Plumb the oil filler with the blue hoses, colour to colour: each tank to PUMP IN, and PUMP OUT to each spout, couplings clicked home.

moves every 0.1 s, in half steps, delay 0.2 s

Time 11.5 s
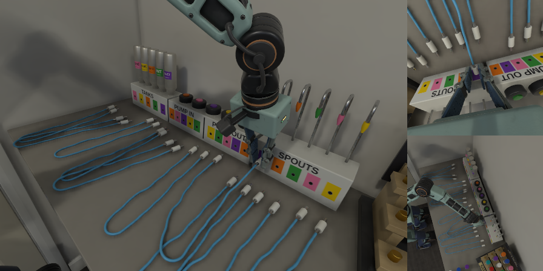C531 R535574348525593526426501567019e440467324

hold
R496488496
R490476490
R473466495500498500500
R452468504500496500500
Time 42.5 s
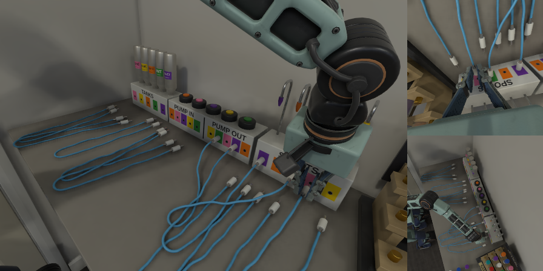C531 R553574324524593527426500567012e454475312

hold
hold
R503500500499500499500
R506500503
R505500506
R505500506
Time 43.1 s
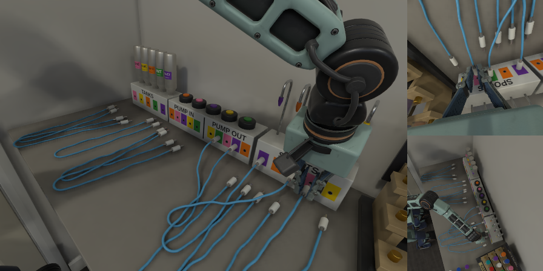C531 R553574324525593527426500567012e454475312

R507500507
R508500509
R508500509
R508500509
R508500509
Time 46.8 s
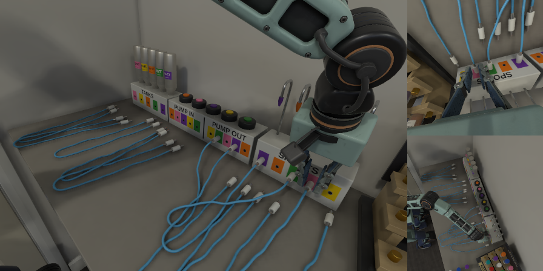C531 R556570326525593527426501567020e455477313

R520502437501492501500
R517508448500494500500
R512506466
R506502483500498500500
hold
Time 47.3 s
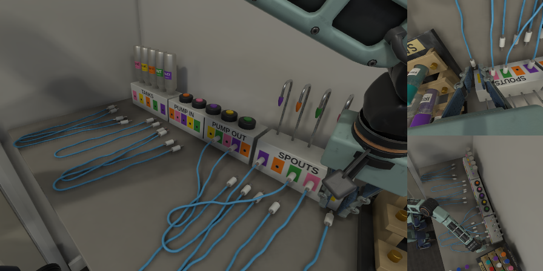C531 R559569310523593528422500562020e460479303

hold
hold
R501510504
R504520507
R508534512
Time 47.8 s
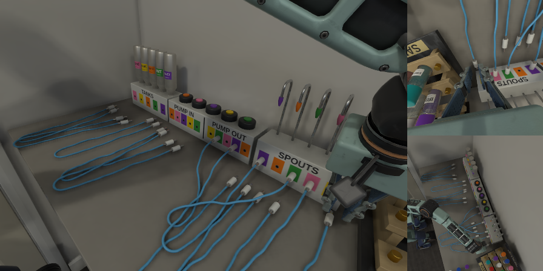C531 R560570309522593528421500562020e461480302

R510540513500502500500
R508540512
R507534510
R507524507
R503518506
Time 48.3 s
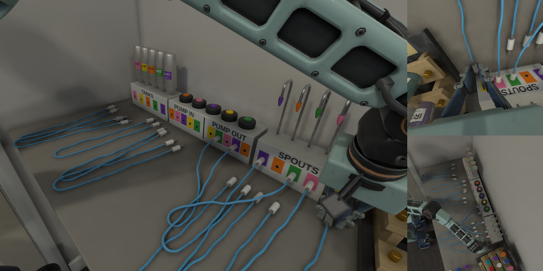C531 R562579312522593528422500562020e464485303

R500510503
hold
hold
R501500499501500499480
hold
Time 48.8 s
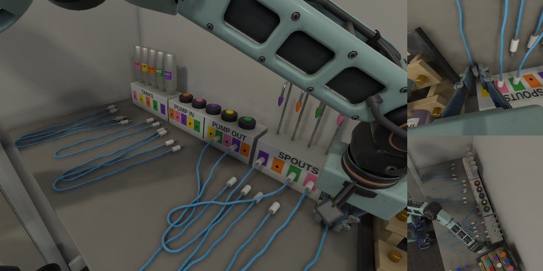C531 R563582313522593528422500562020e465487303

hold
hold
hold
hold
hold
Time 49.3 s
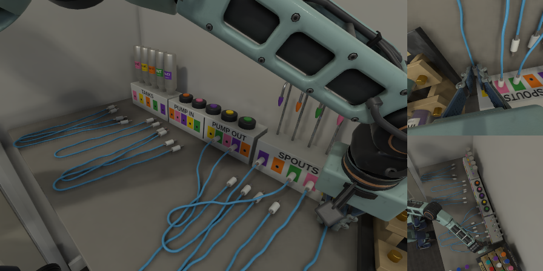C531 R563582313523593528422500562013e465487303

hold
R499482499
R494464497
R490444495e483474508
R483438500e476466512
R461450526499500501500e463452522
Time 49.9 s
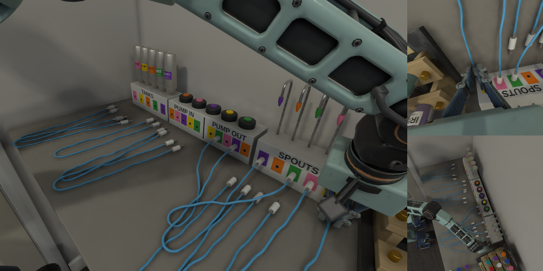C531 R562578312523593528422500562012e464485303

R439474552499502501500
R429492567
R426498570499502501500
R426500570499502501500
R424500571499502501500
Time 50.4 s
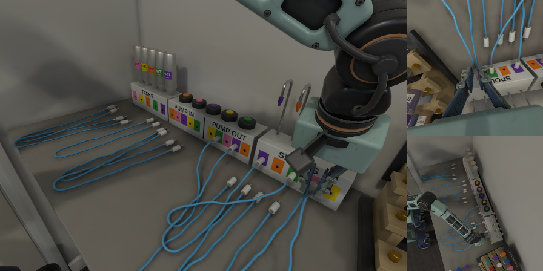C531 R550568322524593528422501563012e452471310

R426500570501502501500
R426500570501502501500e444470531
R426500570499504501500
R427500569
R426500570500502500500
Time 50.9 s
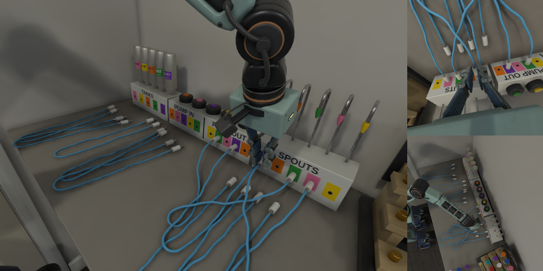C531 R530568341524593528424501565012e436461318

R429502567501502501500
R440510559
R459518544
R479526525
R497528511
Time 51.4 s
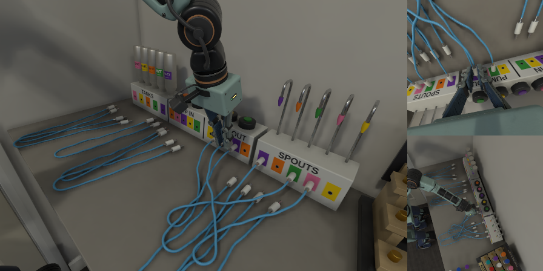C531 R512569359525593526426501567012e423455324

R501518504501502501500
R501504501
hold
hold
R503500500
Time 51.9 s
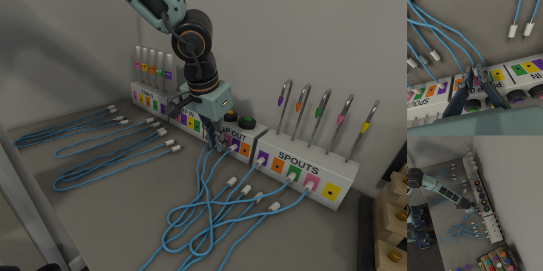C531 R509574363524593527426500567012e424457326

R507500502499498499500
R508500503
R507500504
R507500507
R507500510
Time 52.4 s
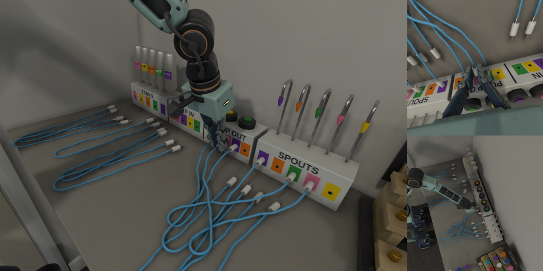C531 R511574363525593526426501567012e424457326

R507500510
R508500509
R508500509
hold
hold
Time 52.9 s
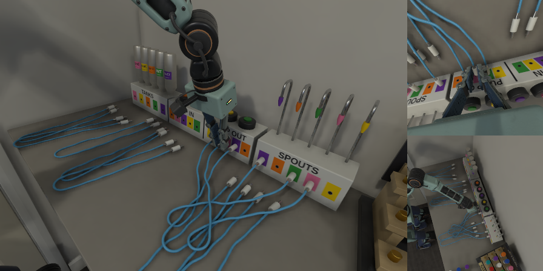C531 R512574365524594526425501567012e425459328

hold
R510498510503500497500
R516496517504500496500
R521494522506502495500
R525494529507502493500
R527492532509500492500
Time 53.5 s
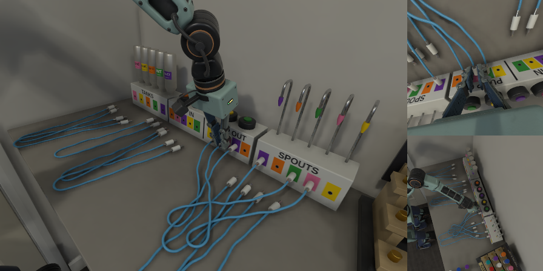C531 R513574366524593526425501567012e426460328

R526490528
R527490529
R525490526
R511494512504500493500e492496500
R499498499500500497500e487494501
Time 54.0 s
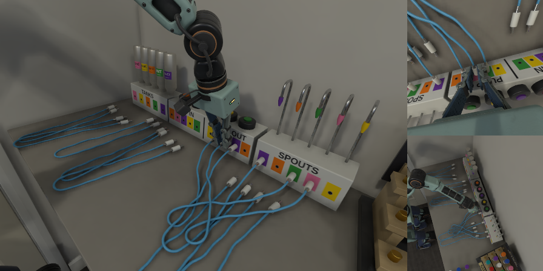C531 R514574367524593527426500567012e427461329

R496498496
hold
hold
R500500500500500500500
hold
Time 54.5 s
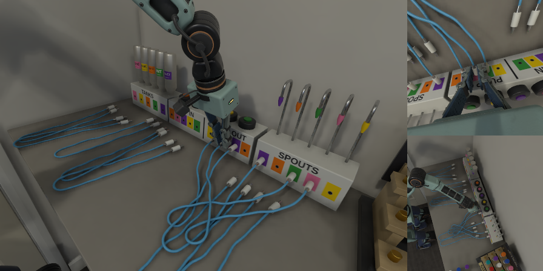C531 R514574367525593527426501567012e426460329

hold
hold
R499500499500500500510
R499500499500500500507
hold
hold
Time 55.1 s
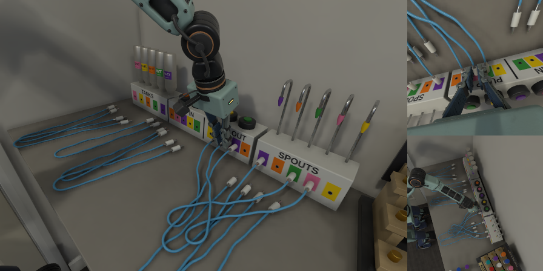C531 R514574367525593527426501567014e426460329

hold
hold
R496482496499500501500
R487466493
R468460498500498500500
R445466506500498500497
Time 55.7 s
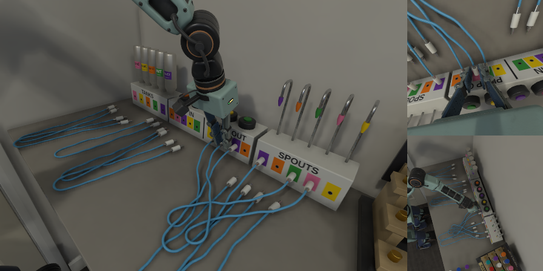C531 R513573366525593527426501567019e425459329

R422484516500496500497
R407500524499496501500
R402508527499496501500
R402506527499494501500
R399506527499494501496
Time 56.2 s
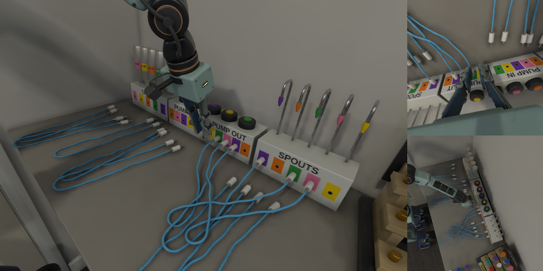C531 R497567369524593527424501565019e412451324

R400508528499494501500
R404508527e452488490
R413506524501496501500e456490492
R433504519501496501500e471492492
R459504512
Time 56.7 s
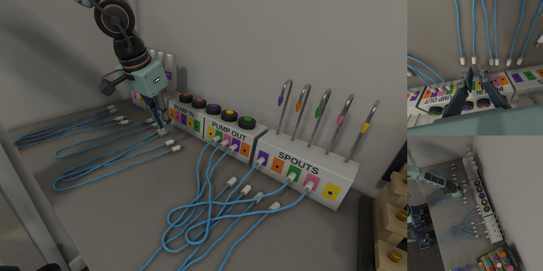C531 R470569377523593527421501562015e399446320

R480502505
R493500501
hold
hold
R504514504
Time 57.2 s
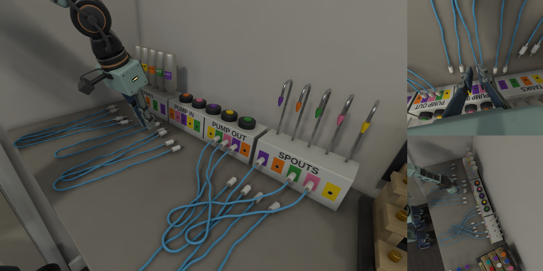C531 R460569380522593528420501560015e394445319

R507528510
R511542514
R512548516
R512542513
R508534512
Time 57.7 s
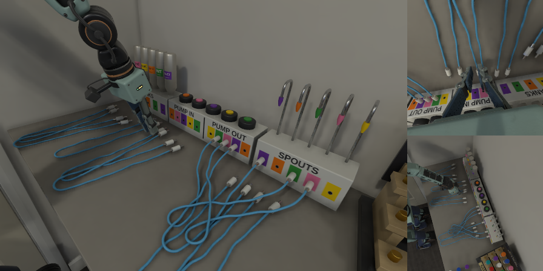C531 R462576382522593528420501560015e397447323

R508518514
R509506519503498500509
R505502520
R501500516500500500511
R501498516
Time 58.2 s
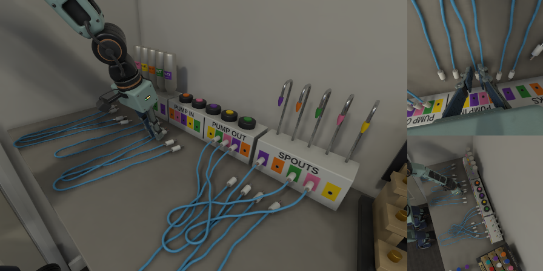C531 R464582386522593529420500560020e403451330

R505500514500500500492
R512500510500500500500
R517500509
R513500505
R504500502
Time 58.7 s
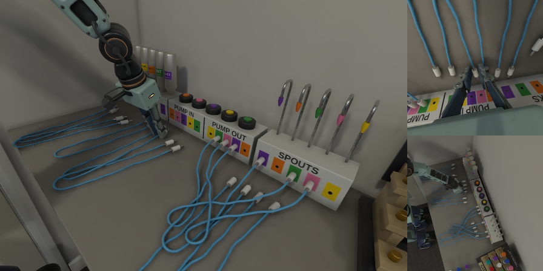C531 R466582390522593529420500560019e403453332

hold
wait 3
R500500500500500500481
hold
hold
hold
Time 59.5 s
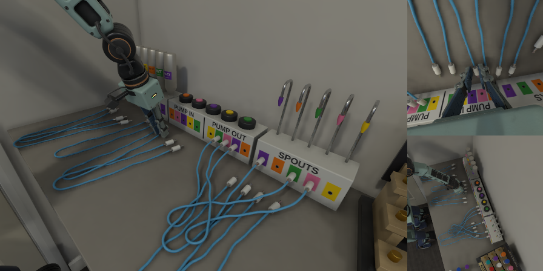C531 R467582390522593529420500560016e404454333

hold
hold
hold
hold
R499484499
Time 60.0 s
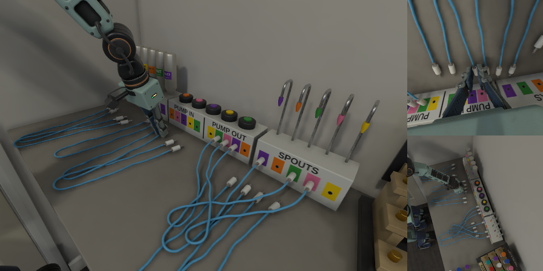C531 R467582390522593529420500560012e404454333

R502466496
R516454491500504500500
R539454486500508500500
R560472482500512500500
R568494479499512501500e521514516
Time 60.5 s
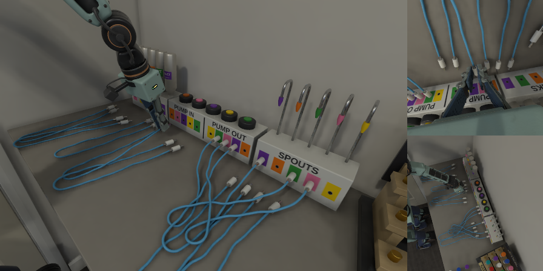C531 R470575389523593529421500561012e401451330

R557508496500508500500
R532510511
R514506512
hold
hold
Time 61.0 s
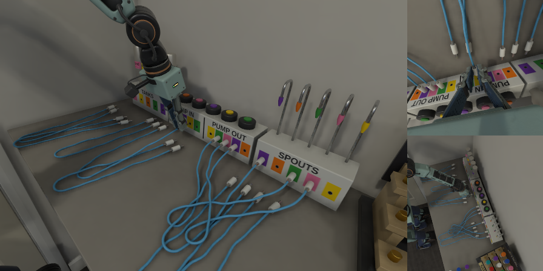C531 R483574387524593527425500567012e406454333

hold
R503500503
R505500506
R508500509
R508500509
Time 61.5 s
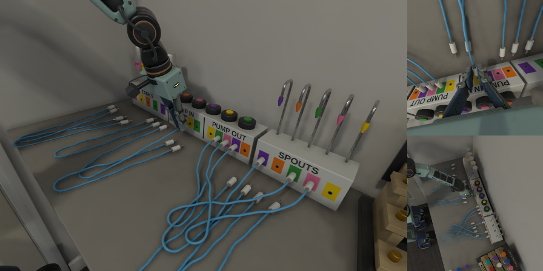C531 R483574388524593527425500567012e406455334

R508500509
R508500512
hold
hold
hold
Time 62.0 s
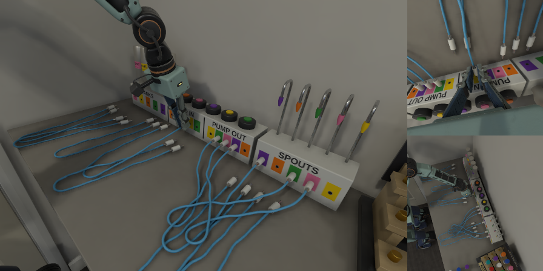C531 R485574389524593526425500567012e407456335

R511498514503500497500
R518496522504500496500
R521494525506500495500
R525492529507500493500
R529492533509500492500
R529492533510500490500
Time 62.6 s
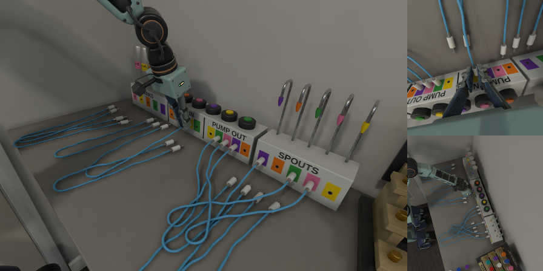C531 R486574390524593526425500567012e408457337

R526490530
R523492528
R511494512504500496500
R499498499501500499500
R496500496
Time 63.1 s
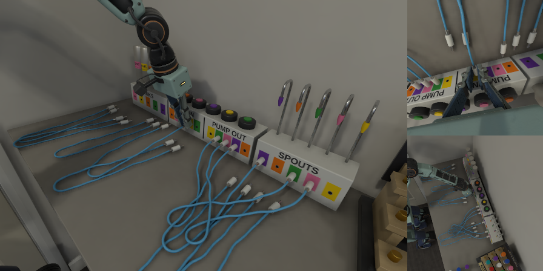C531 R486574391524593527425500567012e408458337

R496500496500500500500
hold
hold
R496500496499500501510
R496500496499500501507
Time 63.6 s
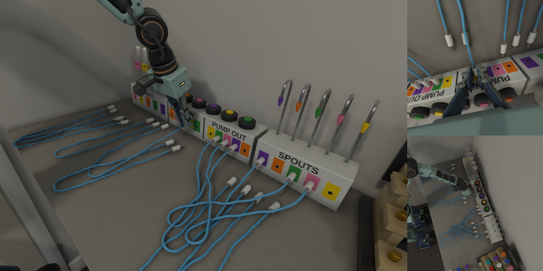C531 R486574391525593527426500567012e408457336

hold
hold
hold
hold
R496482496
R489466494
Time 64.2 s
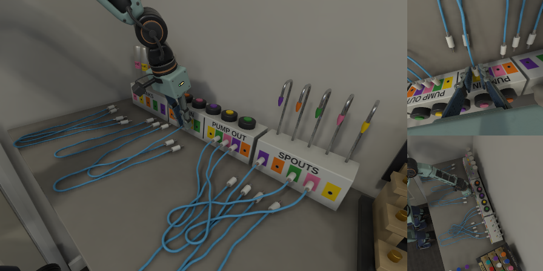C531 R486574391524593527426500567020e408457336

R462468506500504500500
R434482521499506499500
R419496530499508499500e435494507
R417506534500508500500e435502512
R436510528500506500500e453504511
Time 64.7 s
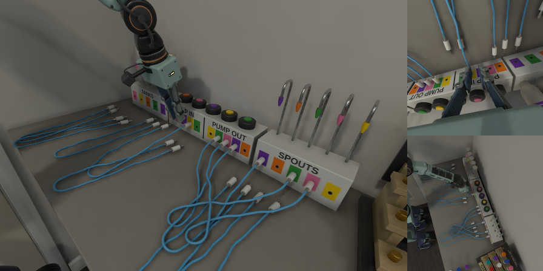C531 R478568392525593526427501568020e400453333

R458506517500504500500
R480502508
hold
hold
hold
